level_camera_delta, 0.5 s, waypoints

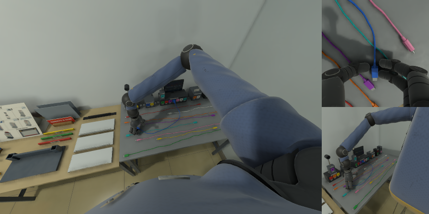R -190 838 445, 1 100 0, -55 1 -84, 21, tips 0 -26 163, 15 18 160, -15 18 160. Base. Head -12 50. Camera 1625, 0 77 64, 100 0 0

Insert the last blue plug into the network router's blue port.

R499507499502502501488t500506496i500492500m500496500 B500500500
